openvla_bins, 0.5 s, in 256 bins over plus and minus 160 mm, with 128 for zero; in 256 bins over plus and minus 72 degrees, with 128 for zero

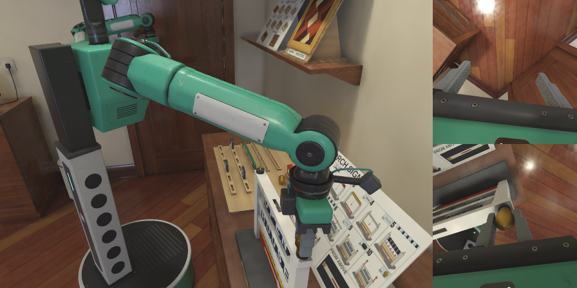R 162 184 532, 5 89 44, -4 45 -89, 29. L -363 -488 1638, 5 90 44, -67 -30 68, 110. Base. Camera 705, -5 -89 -44

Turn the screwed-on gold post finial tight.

128 128 128 133 214 171 53 128 128 128 128 128 128 255 128 128 128
